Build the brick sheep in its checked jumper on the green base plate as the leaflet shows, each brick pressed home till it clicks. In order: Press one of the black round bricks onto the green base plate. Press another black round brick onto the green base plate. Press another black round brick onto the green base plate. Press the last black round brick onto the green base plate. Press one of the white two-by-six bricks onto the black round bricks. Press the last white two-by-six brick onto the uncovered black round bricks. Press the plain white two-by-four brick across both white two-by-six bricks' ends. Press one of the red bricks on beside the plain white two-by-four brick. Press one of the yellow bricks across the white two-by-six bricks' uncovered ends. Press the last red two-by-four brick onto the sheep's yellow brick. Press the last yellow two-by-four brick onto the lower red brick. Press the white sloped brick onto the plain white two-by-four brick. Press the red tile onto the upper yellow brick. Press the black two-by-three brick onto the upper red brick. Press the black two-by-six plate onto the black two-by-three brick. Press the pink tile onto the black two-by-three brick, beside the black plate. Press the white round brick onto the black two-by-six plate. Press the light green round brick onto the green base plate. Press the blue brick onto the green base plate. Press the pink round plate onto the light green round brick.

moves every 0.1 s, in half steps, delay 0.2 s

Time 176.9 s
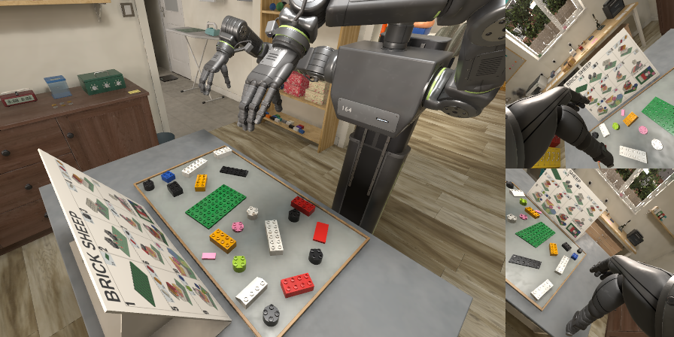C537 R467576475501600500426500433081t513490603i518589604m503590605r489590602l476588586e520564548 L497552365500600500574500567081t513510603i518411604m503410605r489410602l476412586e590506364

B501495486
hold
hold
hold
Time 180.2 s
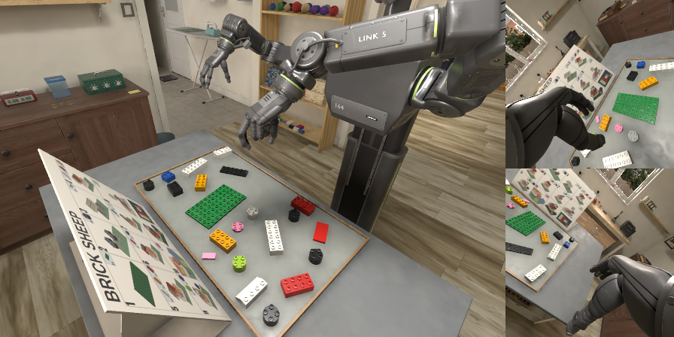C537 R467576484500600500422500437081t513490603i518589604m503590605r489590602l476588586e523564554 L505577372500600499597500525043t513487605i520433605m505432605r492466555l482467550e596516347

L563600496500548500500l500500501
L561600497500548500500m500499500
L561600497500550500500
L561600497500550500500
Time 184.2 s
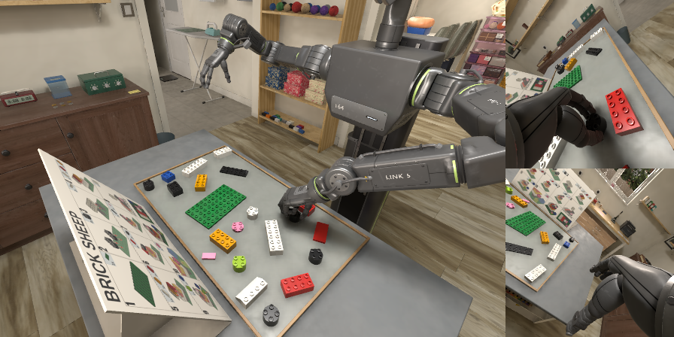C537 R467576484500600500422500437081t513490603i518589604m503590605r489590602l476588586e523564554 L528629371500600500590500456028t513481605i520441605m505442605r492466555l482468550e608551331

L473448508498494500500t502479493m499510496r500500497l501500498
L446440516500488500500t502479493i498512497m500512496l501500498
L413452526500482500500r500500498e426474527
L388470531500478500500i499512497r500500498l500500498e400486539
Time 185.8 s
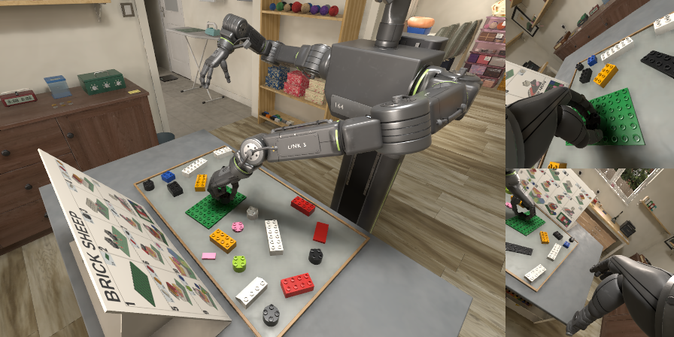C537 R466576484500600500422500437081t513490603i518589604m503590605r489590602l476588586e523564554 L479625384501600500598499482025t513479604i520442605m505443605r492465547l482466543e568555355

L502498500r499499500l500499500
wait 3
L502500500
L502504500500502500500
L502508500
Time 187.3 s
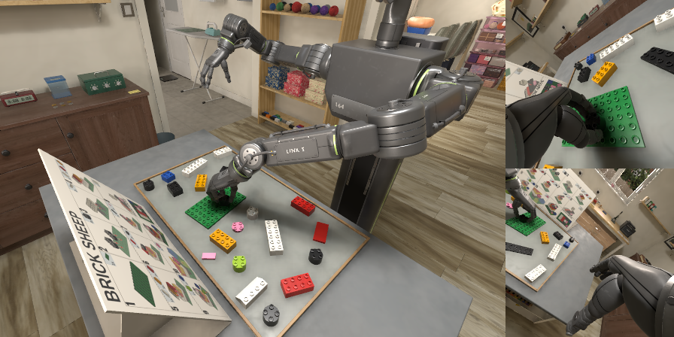C537 R467576484500600500422500437081t513490603i518589604m503590605r489590602l476588586e523564554 L479628384500600500598500482025t513479604i520442605m505443605r491464547l481465543e567557355

hold
L502504500500500500500t501483496i498509498m500508498
L502498500t500494499i499503499m500503499
L502496500t500501500i500499500m500499500
Lt500501500
Lt500501500i500498500m500498500
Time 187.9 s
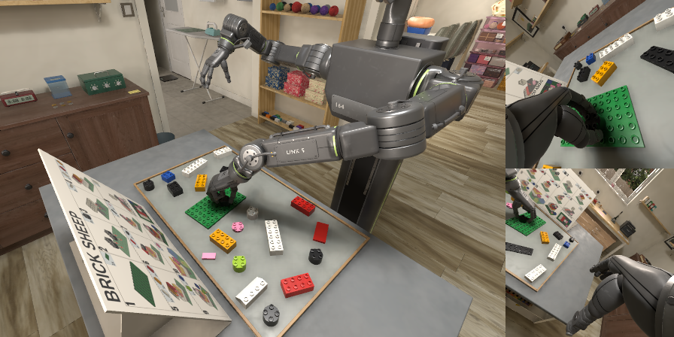C537 R467576484500600500422500437081t513490603i518589604m503590605r489590602l476588586e523564554 L478628384500600500598500482026t513481605i520442605m505443605r491464547l481465543e567557355

L504494499t500501500i500497500m500497500
L508482498t500505499i500494500m500494500r500500501l500501501
L513466493t500503500i500497500m500497500r500501502
L534458476t500506500i500494500m500494500r500501503l501502503e528462471
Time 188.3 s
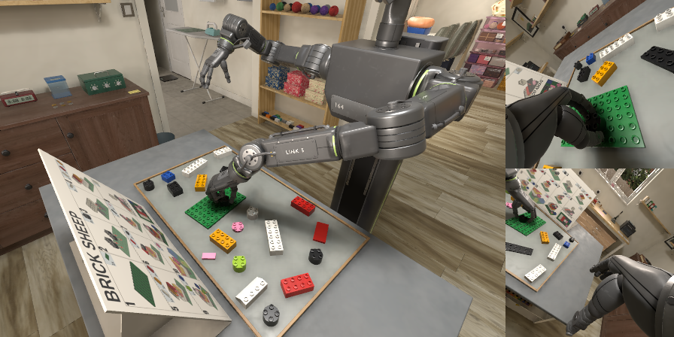C537 R467576484500600500422500437081t513490603i518589604m503590605r489590602l476588586e523564554 L478628384500600500598500482031t513483605i520439605m505440605r491464547l481465543e567557355

L556460459i500497500l500501502
L580470437500502500500t500503500r500501505l501502503
L598480425l501502503
L608488416500504500500r500500504e598478427
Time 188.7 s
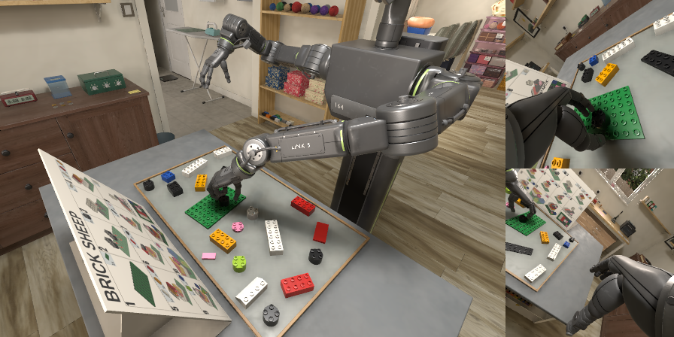C537 R466576484500600500422500437081t513490603i518589604m503590605r489590602l476588586e523564554 L483622380499600500598501482043t513489604i520433605m505433605r491465550l481466546e574551349

L614492413r500500502l500500501e606480431
L614492413l500499501
L614494413r500500501
L614492413500504498500
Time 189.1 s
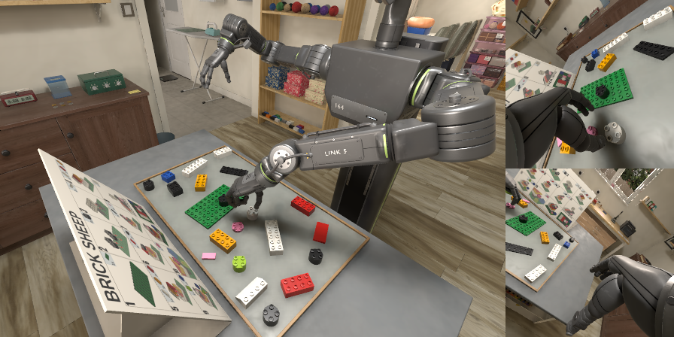C537 R467576484500600500422500437081t513490603i518589604m503590605r489590602l476588586e523564554 L499620367499600500598501480044t513489604i520433605m505433605r491466555l482468549e590548338

L616494413l500500501
L616494413e624504466
L614494413e621508475
L607496419500502500500e611510483
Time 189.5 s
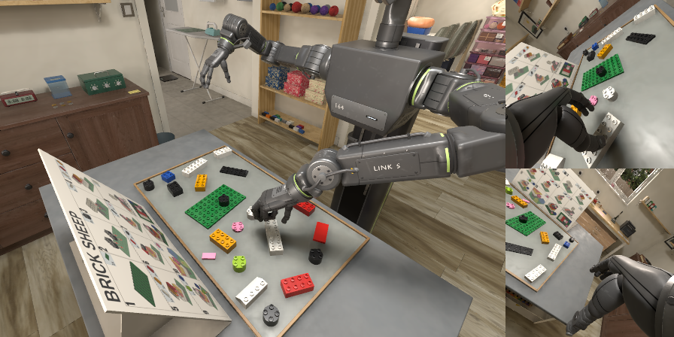C537 R467576484500600500422500437081t513490603i518589604m503590605r489590602l476588586e523564554 L516619354499600500598501479044t513489604i520433605m505433605r491466556l482468550e609548331

L594500428
L574512445500504498500
L550522460
L530520477
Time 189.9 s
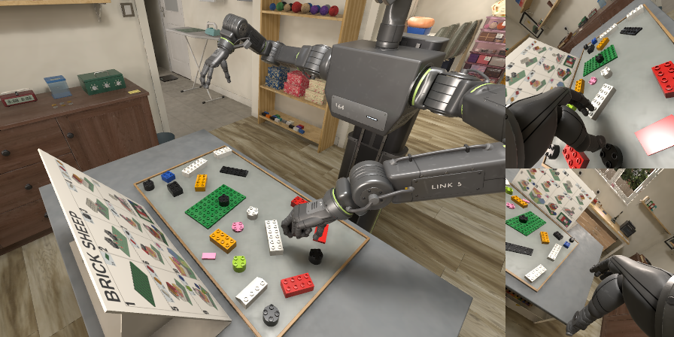C537 R467576484500600500422500437081t513490603i518589604m503590605r489590602l476588586e523564554 L533619341499600500597501478044t513489604i520433605m505433605r491466556l482468550e626550329

L514512489
L505504497500500500500
hold
L502500502
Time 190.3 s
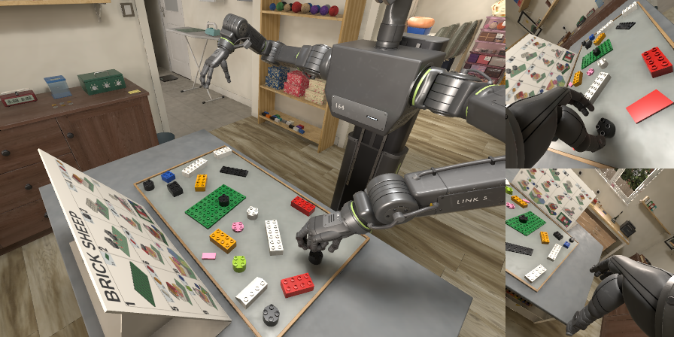C537 R467576484500600500422500437081t513490603i518589604m503590605r489590602l476588586e523564554 L537621338500600499597500477044t513489604i520433605m505433605r491466556l482468550e629551328

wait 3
L502506502
L502514502
L502524502
L500528500
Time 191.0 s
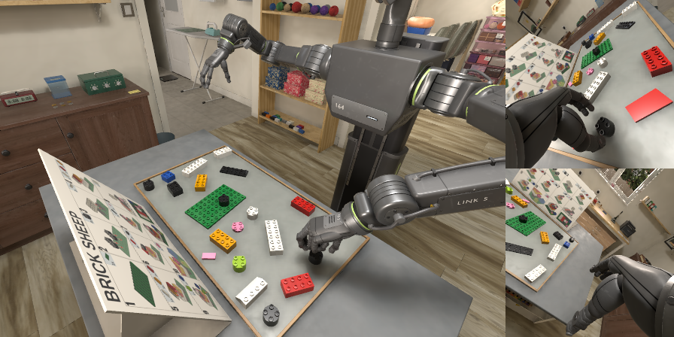C537 R467576484500600500422500437081t513490603i518589604m503590605r489590602l476588586e523564554 L537622338500600500597500477044t513489604i520433605m505433605r491466556l482468550e628552328

L500530500
L502530500t500497500i500502500m500502500
L502526500t500495500i500505500m500505500
L502518500t500495500
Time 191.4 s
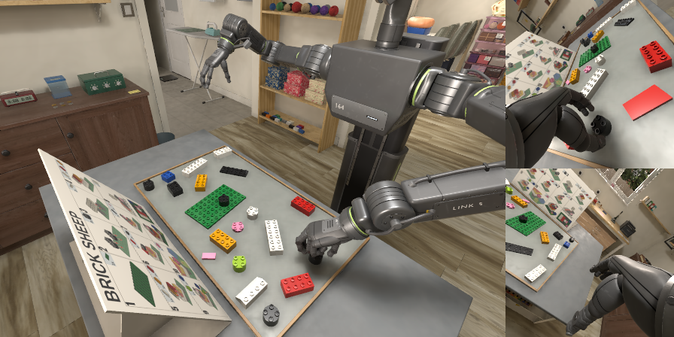C537 R467576484500600500422500437081t513490603i518589604m503590605r489590602l476588586e523564554 L537626338500600500597500477044t513489604i520433605m505433605r491466556l482468550e627554328

L502510502t500495500i500504500m500504500
Lt500496500i500504500m500504500
Lt500496500i500504500m500504500
Lt500496500i500504500m500504500
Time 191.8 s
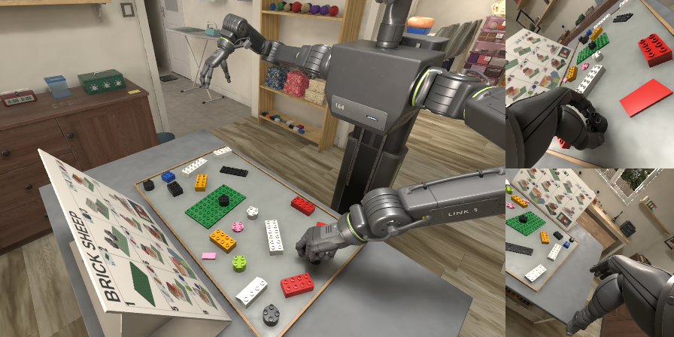C537 R467576484500600500422500437081t513490603i518589604m503590605r489590602l476588586e523564554 L537629338500600500597500477033t513483604i520438605m505438605r491466556l482468550e626555328

Lt500499500i500499500m500504500
L502496500t500501500m500504500
L500482502t500496500i500502500m500501500
L495466505500498500500t501487497i499506499m500503498r500500498l501499499e496482501
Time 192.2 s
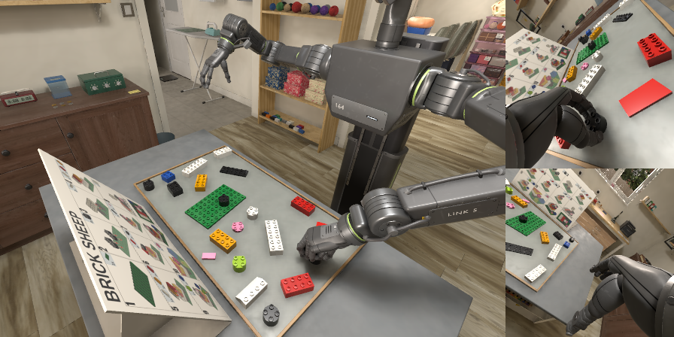C537 R467576484500600500422500437081t513490603i518589604m503590605r489590602l476588586e523564554 L537630338500600500597500477029t513482605i520440605m505442605r491466556l482468550e626555328

L474454522500488500500t501485497i499507499m500504498l501500498e480466502
L450454542500478500500t501489497i499505499r500500497l501500498e450458505
L424464564500468500500t501488497i499507498m500506498l501500498
L405474579500462500500t501486496i499508498m500507498r500500498l501500498
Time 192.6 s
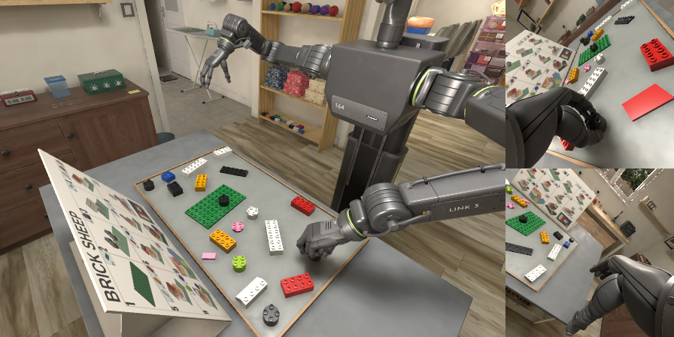C537 R467576484500600500422500437081t513490603i518589604m503590605r489590602l476588586e523564554 L535625339500600500598500480026t513480604i520441605m505442605r491466554l482467549e624551329

L395484587500460502500t501485496i499509498r500500498
L389488590500458502500t501483495r500500498l500500498
L388490593501456504500t501481495i499510498m500508497r500500498l500500498e369510539
L388490593500456502500t502479493i499511497m500510496r500500498e368512550
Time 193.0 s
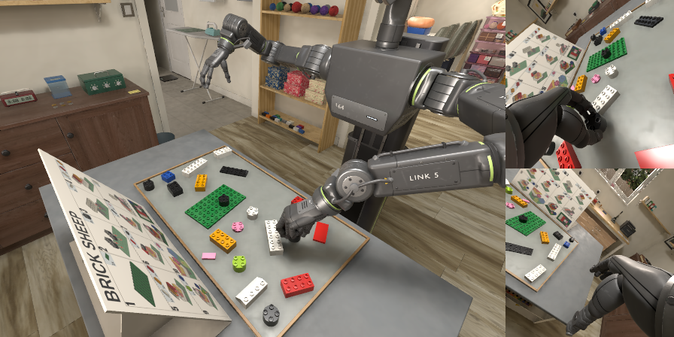C537 R466576484500600500422500437081t513490603i518589604m503590605r489590602l476588586e523564554 L520621351501600499600499498025t513479604i520441605m505443605r492466551l483467546e607548331

L388490593500456502500r500500498l500499498e366512563
L390490592500456502500r500499498e367516575
L390490592500456502500t502480494e368514589
L390490592500456502500e371514603
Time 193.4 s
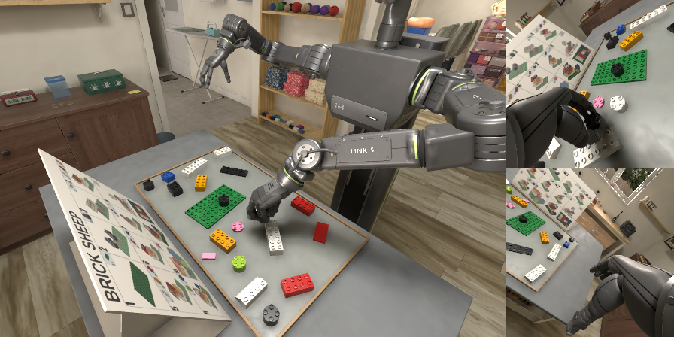C537 R467576484500600500422500437081t513490603i518589604m503590605r489590602l476588586e523564554 L502620365501600500598499521025t513479604i521441605m505443605r492466549l482467544e586550340

L390490592500456502500e376520616
L393494590500456502500e388528623
L404506583500460502500m500509497r500499499l500499499e404548620
L421524569500466502500e426566611
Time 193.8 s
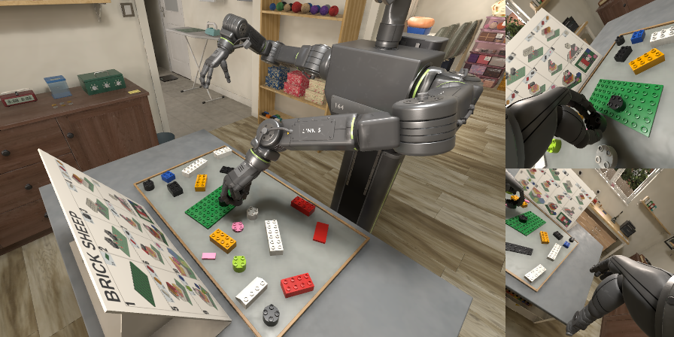C537 R466576484500600500422500437081t513490603i518589604m503590605r489590602l476588586e523564554 L484619379501600500590500543025t512479604i521441605m505443605r492466548l482466544e567552356

L449538546e452574580
L475544524500488502500e476570548
L494536508e491552523
hold
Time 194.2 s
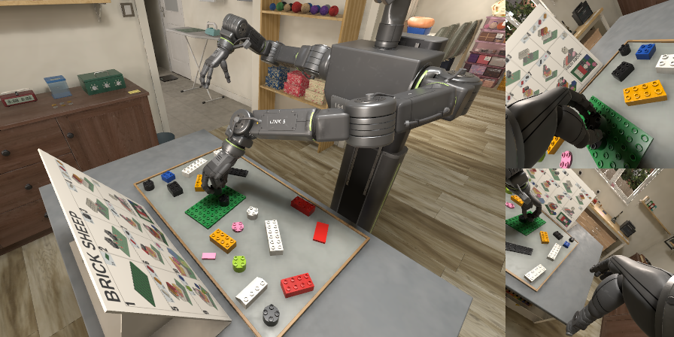C537 R466576484500600500422500437081t513490603i518589604m503590605r489590602l476588586e523564554 L472622389500600500581500558025t512479604i521441605m505443605r492465547l482465543e558562370

hold
hold
hold
hold
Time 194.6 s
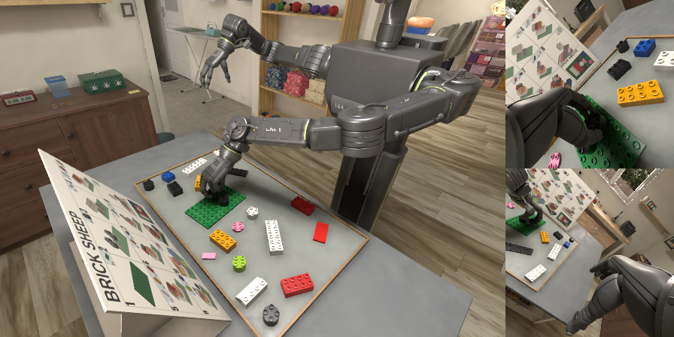C537 R467576484500600500422500437081t513490603i518589604m503590605r489590602l476588586e523564554 L471626389500600500581500559025t512479604i521441605m505443605r492465547l482465543e558566370

L509500496500496500500
L513500493500494500500e505512495
L513502493t503480493i498511497r500499499e505518495
L509504496e502522500
L506506499e502522502
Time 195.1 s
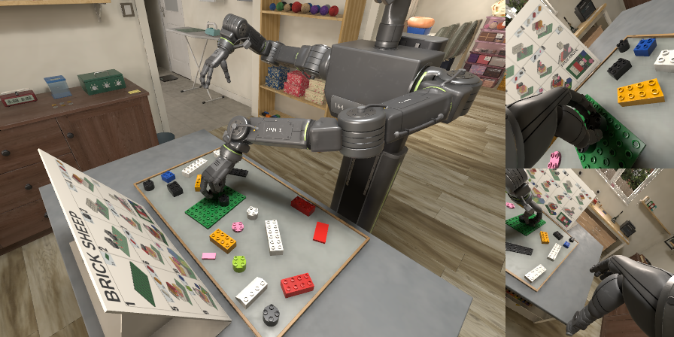C537 R467576484500600500422500437081t513490603i518589604m503590605r489590602l476588586e523564554 L472626389500600500580500560025t512479604i521441605m505443605r492465547l482465543e559567369

L504506501e501520504
L504506499e501522504
L504508499e499524506
L504510499e499520506
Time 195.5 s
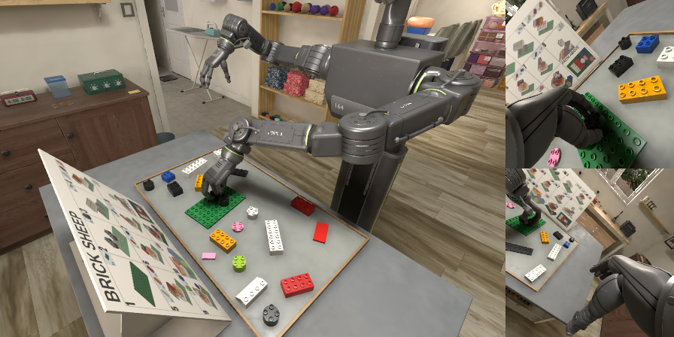C537 R467576484500600500422500437081t513490603i518589604m503590605r489590602l476588586e523564554 L473627389500600500579500561025t513479604i520441605m505443605r492464547l482465543e559570369

L502512500
L502516500
L502518500
hold
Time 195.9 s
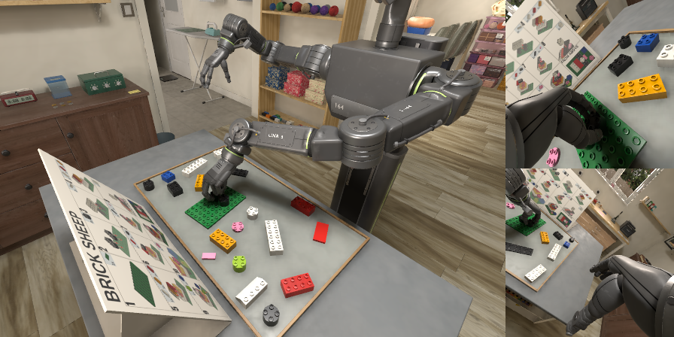C537 R467576484500600500422500437081t513490603i518589604m503590605r489590602l476588586e523564554 L473628389500600500579500561025t513479604i520441605m505443605r492464547l482465543e559572369

hold
hold
hold
Ri501500500r500493501l500499501
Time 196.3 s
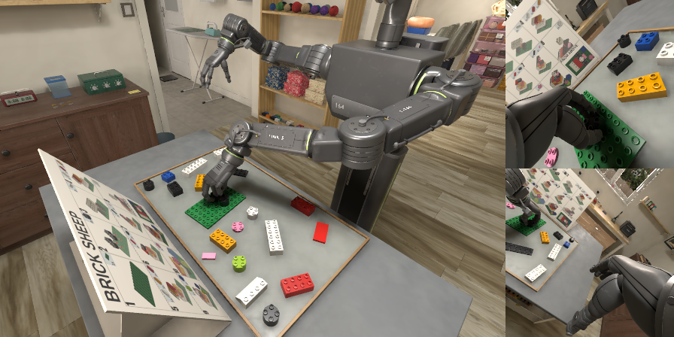C537 R467576484500600500422500437081t513490603i518589604m503590605r489590602l476588586e523564554 L473628389499600500579501561025t513479604i520442605m505443604r492464547l482465543e559572370

Rm501500500r500468497l501483506
Ri502500500m502500500r501447475l505456499
Rr502455458l506448476
Rr501478462l504465460
Rl501489469
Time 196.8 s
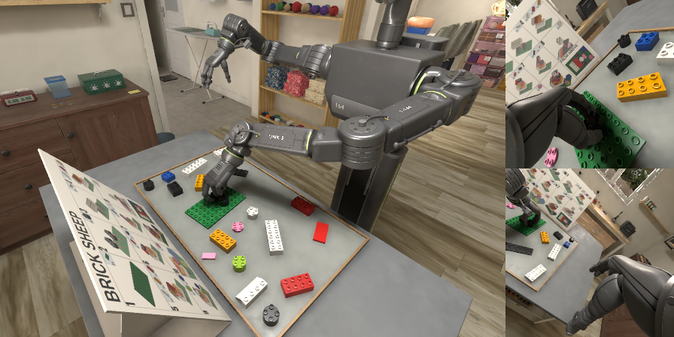C537 R467576484500600500422500437081t513490603i520589604m505590605r491534571l482536575e523564554 L473628389499600500579501561025t513480604i520442605m505443604r492464547l482465543e559572370

Rl500501486
Rr501500498l500500496
Rr500500498l501500497 L502508500t502489498i499505499m500504499
Rr500500496 L502500500500500500500t501500500i500501500m500501500
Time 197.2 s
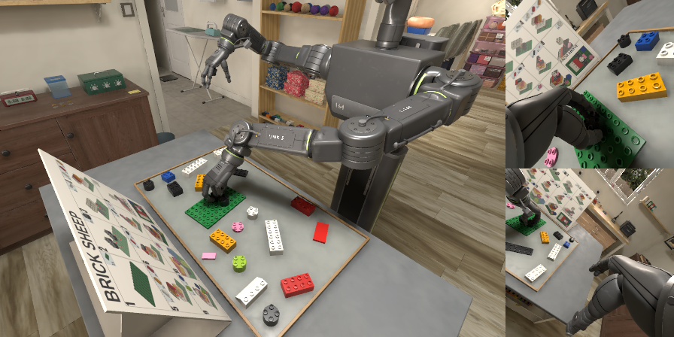C537 R467576484500600500422500437081t513489603i520589604m505590605r492534559l482533552e523564554 L473628389499600500579501561025t513480604i520442605m505443604r492464547l482465543e559572370

Rr500500498 L502496500t500501500i500499500m500499500
Rr500500498 Lt500501500i500498500m500498500
L504496501t500501500i500498500m500497500
Lt500502500i500497500m500497500
L506488499t500505500i500495500m500494500r500501503l500500502
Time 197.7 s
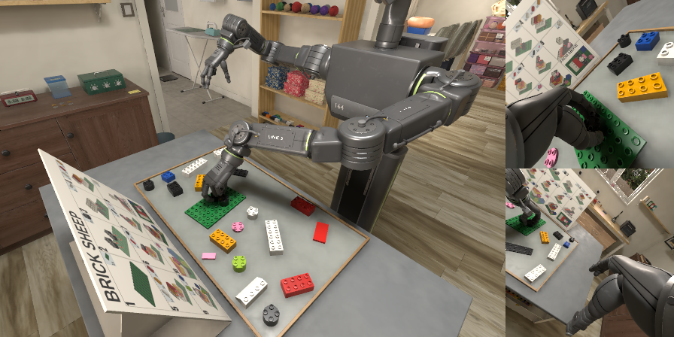C537 R466576484500600500422500437081t513489603i520589604m505590605r492534556l483533550e523564554 L472628389500600500579500561029t513482604i520440605m505442604r492464547l482465543e559572369

L507472494i500495500l500501503
L513458475t500505501i500495501m500494501r500502506l500502505
L525452447500504500500r500501503l500501503
L537456416500506500500t500502500l500500503e543472427
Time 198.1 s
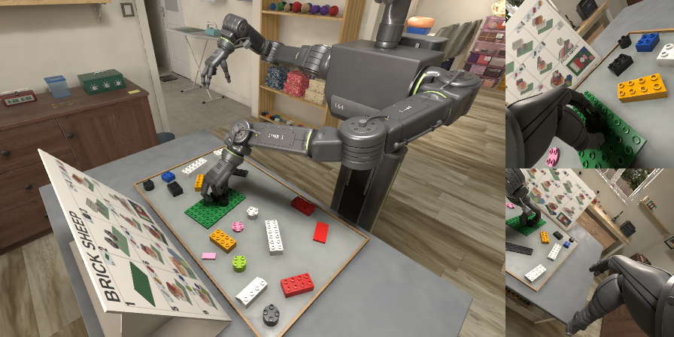C537 R467576484500600500422500437081t513489603i520589604m505590605r492534556l482533550e523564554 L473626388499600500579501561039t513486604i520435605m505436604r492465549l482466545e560571368

L547464391500510500500r500500502l500500502e556474414
L554472375500512500500e570478409
L559476368500512500500e578484411
L560478366500512500500r500500502l501500501e580488419
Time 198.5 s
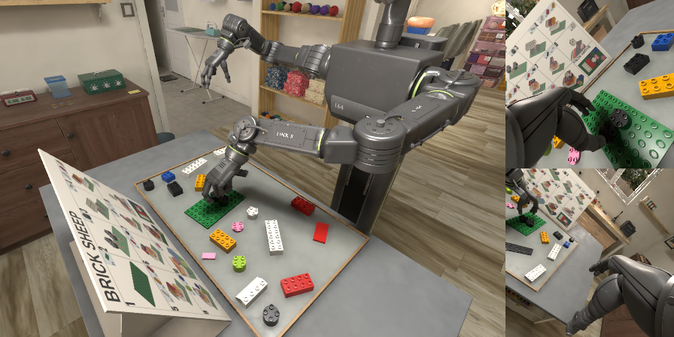C537 R467576484500600500422500437081t513489603i520589604m505590605r492534556l482533550e523564554 L478620376499600500581501558044t513489604i520432606m505433605r492466553l482467549e568567355

L560478366500512500500e584488426
L560478364500512500500e580486435
L560478364500510500500
L560478364500510500500
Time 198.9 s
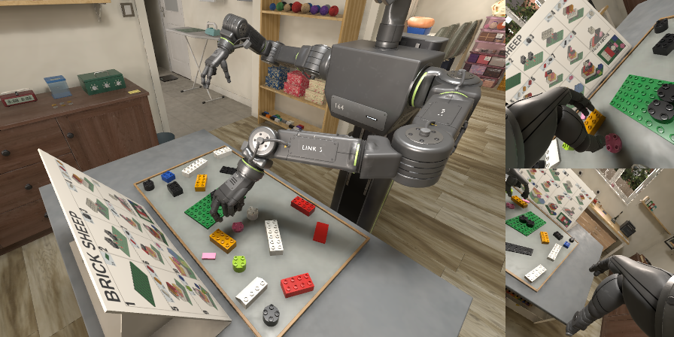C537 R467576484500600500422500437081t513489603i520589604m505590605r492534556l482533550e523564554 L487617355499600500585501553044t513489604i520432606m505433605r492466555l482467550e581565343

L560478366500510498500
L558480366500512498500
L558480366500512500500
L557480370500512500500e554494478
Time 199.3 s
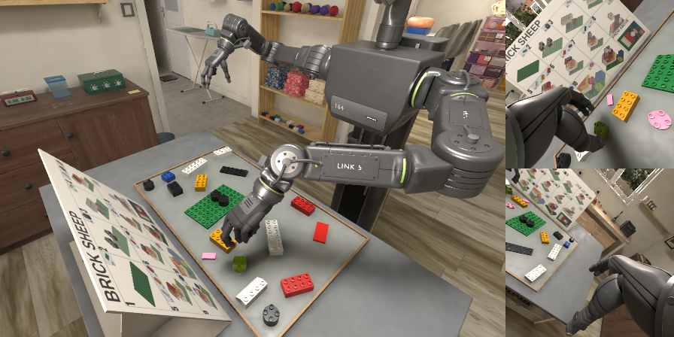C537 R467576484500600500422500437081t513489603i520589604m505590605r492534556l482533550e523565554 L496613334500600500588500548044t513489604i520432606m505433605r492466555l482467550e593563336

L554480377500510500500e541490483
L548482393500508500500
L538486416500506500500
L526490443
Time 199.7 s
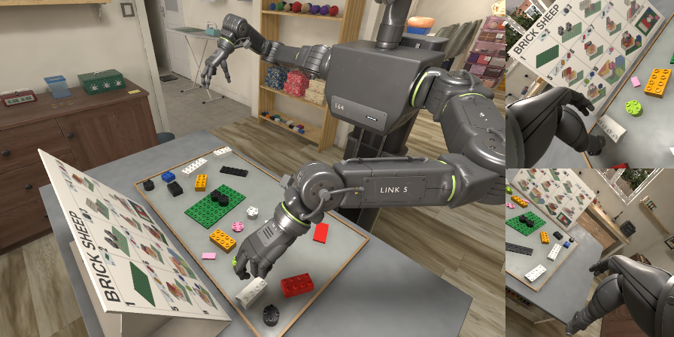C537 R467576484500600500422500437081t513489603i520589604m505590605r492534556l482533550e523564554 L504611314500600500591500542044t513489604i520432606m505433605r492466555l482467550e601562333

L515494468
hold
hold
hold
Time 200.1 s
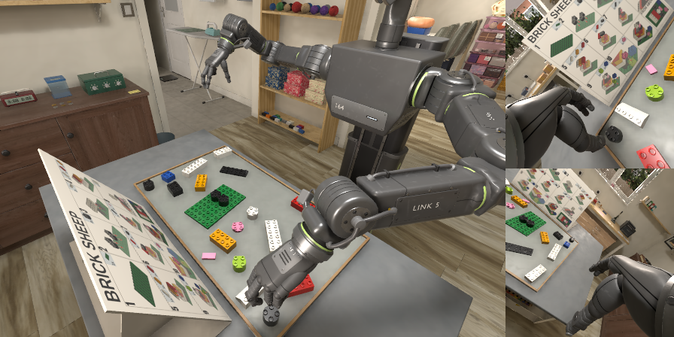C537 R467576484500600500422500437081t513489603i520589604m505590605r492534556l482533550e523564554 L508609305500600500592500540044t513489604i520432606m505433605r492466555l482467550e602562332

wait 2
R502500500
R501502496498500498500
R501508494e495508497
R499512488493502497500e492514494
R498516484493502495500e488520490
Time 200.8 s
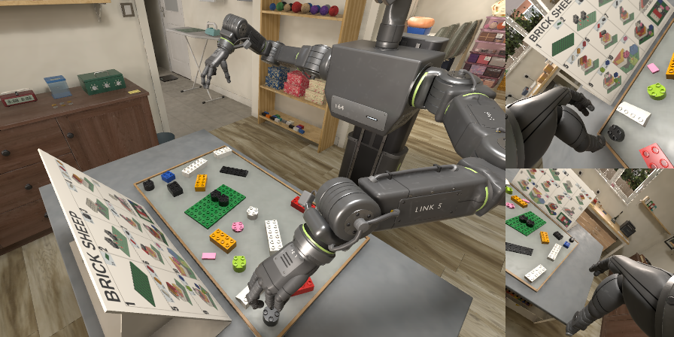C537 R466576483501600499422500437081t513489603i520589604m505590605r492534556l482533550e523565554 L508609305500600500592500540044t513489604i520432606m505433605r492466555l482467550e602562332

R498520480490502494500e490522492
R498522474488502492500e485524487
R497526468488500492500e482524485
R497528460486500491500e477530481
